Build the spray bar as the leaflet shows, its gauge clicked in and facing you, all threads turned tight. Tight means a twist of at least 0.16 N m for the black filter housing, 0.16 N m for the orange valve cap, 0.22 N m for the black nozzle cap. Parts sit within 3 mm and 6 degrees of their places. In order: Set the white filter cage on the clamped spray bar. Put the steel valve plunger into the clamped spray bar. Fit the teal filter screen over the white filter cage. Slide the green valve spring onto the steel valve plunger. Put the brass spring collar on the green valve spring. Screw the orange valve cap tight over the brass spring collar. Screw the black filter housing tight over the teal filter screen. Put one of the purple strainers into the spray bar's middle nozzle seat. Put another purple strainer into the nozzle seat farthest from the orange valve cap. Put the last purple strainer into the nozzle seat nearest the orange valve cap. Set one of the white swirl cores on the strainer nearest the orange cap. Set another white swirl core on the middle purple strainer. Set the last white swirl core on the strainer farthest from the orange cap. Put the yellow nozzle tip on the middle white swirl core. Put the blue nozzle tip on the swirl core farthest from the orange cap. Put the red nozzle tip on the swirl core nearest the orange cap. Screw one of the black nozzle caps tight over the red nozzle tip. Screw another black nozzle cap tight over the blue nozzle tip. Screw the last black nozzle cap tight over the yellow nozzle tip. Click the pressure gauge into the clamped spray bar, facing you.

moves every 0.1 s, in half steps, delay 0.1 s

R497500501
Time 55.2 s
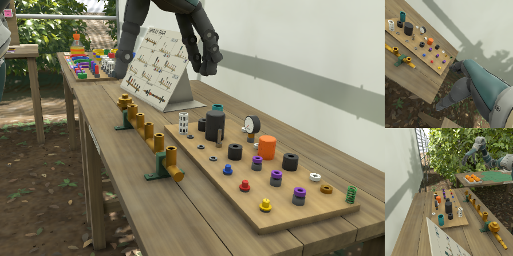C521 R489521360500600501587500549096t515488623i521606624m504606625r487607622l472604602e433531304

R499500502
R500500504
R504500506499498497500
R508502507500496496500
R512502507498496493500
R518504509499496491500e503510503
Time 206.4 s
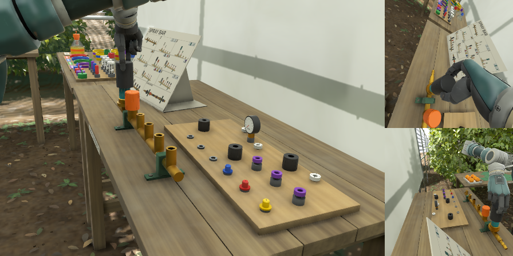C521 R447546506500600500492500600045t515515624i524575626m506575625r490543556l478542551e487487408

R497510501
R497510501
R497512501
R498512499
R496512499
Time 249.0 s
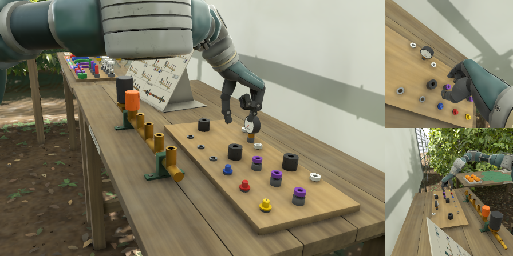C521 R532563431499600500596501529025t515519624i515575625m506544574r490540566l478539560e484505344

R544560457499524497500
R524554477498524499500
R507538492500516500500e507506511
R501524498501508498500
R497510501
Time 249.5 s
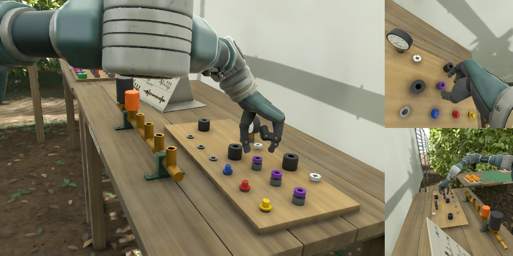C521 R539575425500600500599500513025t515519624i515575625m506544574r490540566l478539560e485509345

hold
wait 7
R497496501
hold
hold
hold
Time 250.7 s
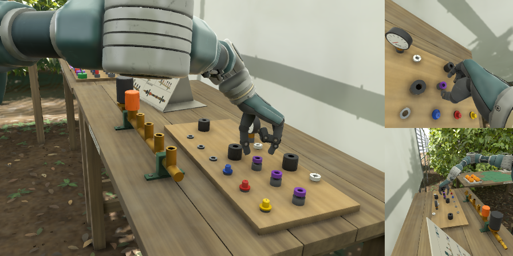C521 R539576425500600500599500512025t515519624i515575625m506544574r490540566l478539560e485509345

R497506501t500506500i500496500
R497514501
R496520500t500505500i500496500
R496518500t500504500i500496500
R496512500t500504500i500496500
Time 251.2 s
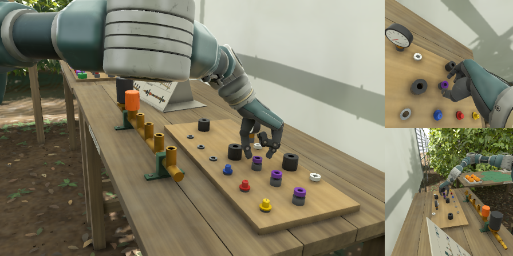C521 R539579425500600500599500512017t515525624i515570625m506544574r490540566l478539560e486510345

R498506499t500504500i500496500
Rt500504500i500496500
R497500501t500504500i500496500
R497500501t500504500i500496500
Rt500499500i500496500
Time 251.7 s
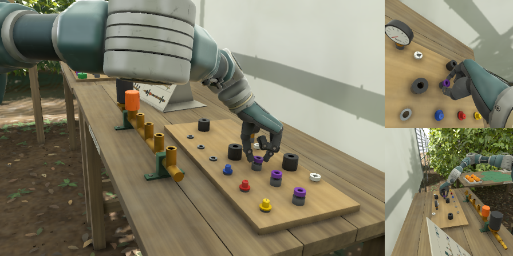C521 R539580425500600500599500512009t515530625i515565625m506544574r490540566l478539560e486510345

Rt500503499i500497499
R497496501t501508498i501494498m500500498r500500498l501500498
R497486501t501510497i501494498m500500497r500500497
R496472500i501493498m500500497r500500497l501500497
R487454501500508500500m500500497r500500497
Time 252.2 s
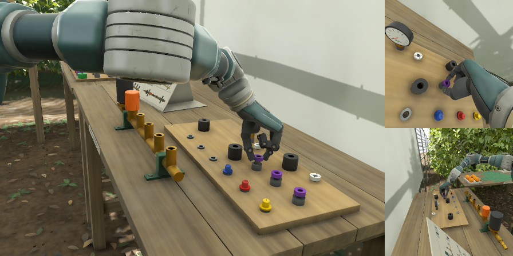C521 R539578425500600500599500513007t515531624i516564625m507544571r490540563l479539557e485510345

R473438503500516500500i501492498m500500497r500500497l501500498
R446434508498520499500m500500497r500500497l500500498
R422438509498520499500
R407450510498522499500m500500497r500500497l500500498
R400458510500522500500e501474509
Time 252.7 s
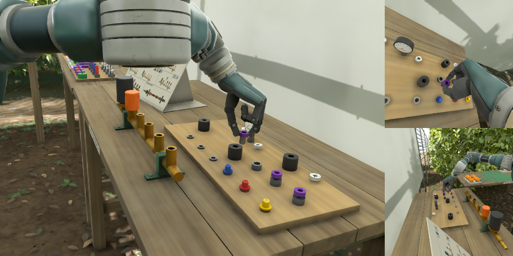C521 R525563426501600500600499496007t515532624i516564625m507544567r490540559l479539554e485505345

R395468512499522502500m500500497r500501498l500501498
R393474511499520502500
R393482511497520501500m500501498r499501499l500501499
R393486511498522499500
R398494511500522500500m500501499r500501499l500501499e515470557
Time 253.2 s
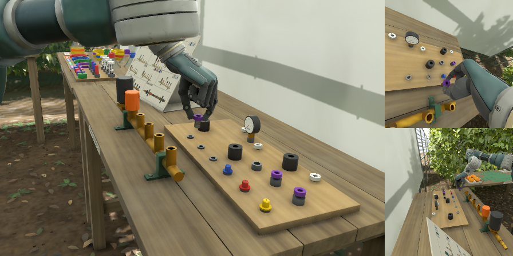C521 R498557428501600500597499477008t515532624i516564625m507545563r490541557l478541552e487499353

R407504510499520502500e510450559
R429514508499520502500e505450560
R451522505499520502500t500507499r500501499e504464553
R473522503499514502500e502478535
R489516500e498486516
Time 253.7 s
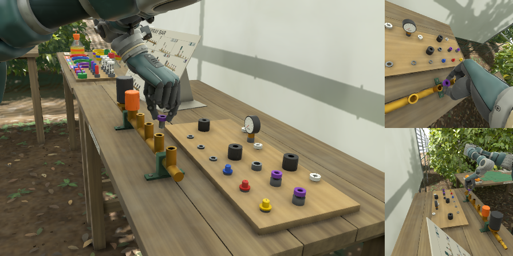C521 R482561429500600500592500461008t515531624i516563625m507545563r490542556l478541551e489489366

hold
R497502501
hold
hold
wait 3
R496500500499500497500
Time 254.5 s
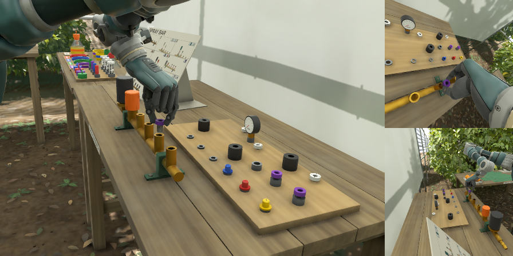C521 R482562429500600500592500461008t515531624i516563625m507545563r490542556l478541551e489488367

R493504502498500495500
R492508504
R495510502
R497510501
R498510499
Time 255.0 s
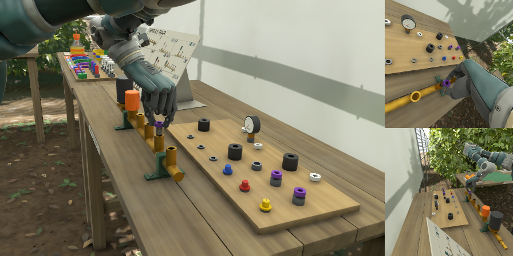C521 R482564429502600499592498461008t515531624i516563625m507545563r490542556l478541551e490489370

R497510501
R497510501
R497510501
R496510500
R496510500
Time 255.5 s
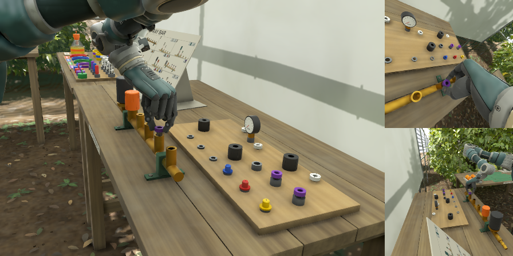C521 R482567429502600499592498461008t515531624i516563625m507545563r490542556l478541551e490491370

R497510501t501508498r499501500
R497510501
R497508501
R497506501
hold
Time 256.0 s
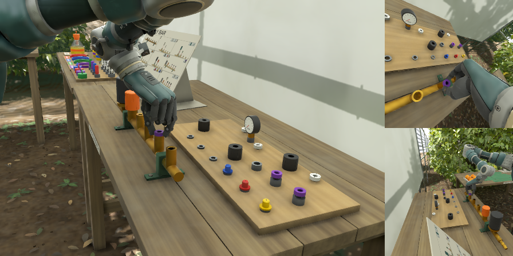C521 R482569429502600499592498461008t515531624i516563625m507545563r490543556l478541551e491492371

hold
R497498501
hold
R497500501
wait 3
Rt501504499i501496499
R497498501t499500500i500499500
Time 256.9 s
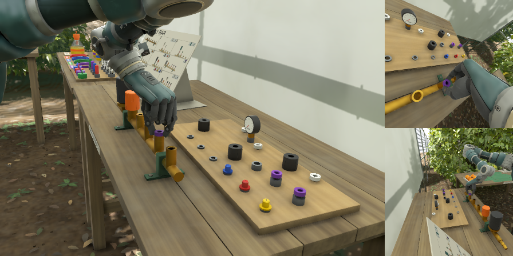C521 R482569429502600499592498461008t515531624i516563625m507545563r490543556l478541551e491492371

Rt500499500i500501500
Rt500498500i500502500
R496498500t500498500i500502500
R497492501t500497500i500503500
R500476500t501491500i500508500m500499504r500498503l500499501
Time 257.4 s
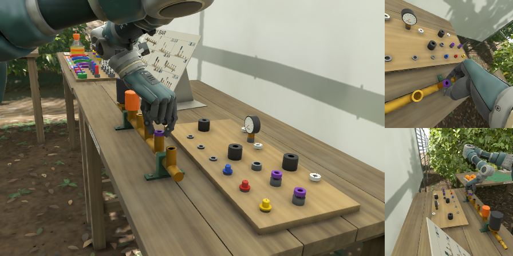C521 R482568429502600499592498461013t515528625i516566625m507545563r490543556l478541551e491492371

R508462495500498500500t501491500i500508500m500500506r500497504l501498505
R531460480500494500500t500493500m500500506r500498507l500499504
R561468463500492500500m499500506
R582480452500492500500m499499505r500500504l500500502
R591490446500492500500i499501500
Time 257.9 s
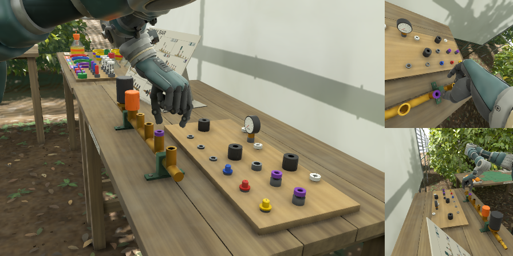C521 R494560423501600499594498466026t515519625i516574625m506544572r490540564l478540556e486491354

R592496447502490501500r500500502l501500502
R592502447500490500500m500500501e464530420
R592506447500492500500l501500502e467528439
R594508448501492498500e470526448
R594512448501492498500
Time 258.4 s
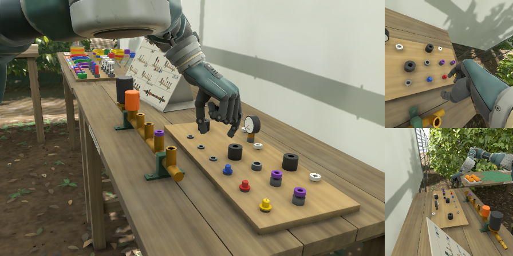C521 R519561409500600499596499473026t515518625i515575625m506544574r490540566l479540559e478498335

R592514447500490500500l500499501
R591520446500490500500e485534473
R591526446501492498500e490530481
R589534450501492498500e498524493
R583540454500492500500e504514501
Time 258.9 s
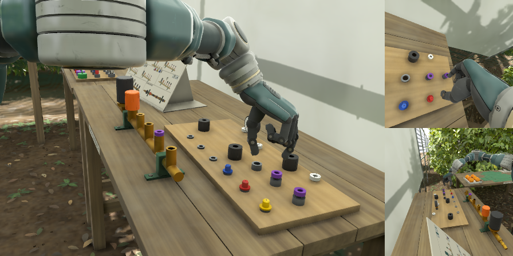C521 R546568394500600500598500481026t515518625i515575625m506544574r490540566l478539560e475505330

R562544465500492500500
R537542480501492498500
R514534492501494498500
R503520499
R497510501
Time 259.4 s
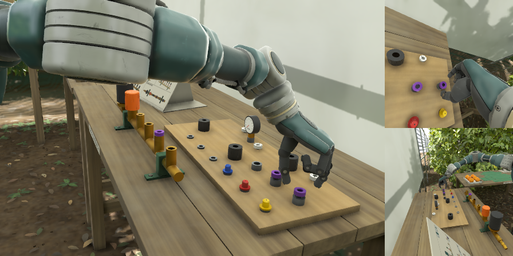C521 R554576390500600500599500486026t515518625i515575625m506544574r490540566l478539560e476507331

R497502503
hold
hold
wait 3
R497504501t500506500i500495500
R498512499
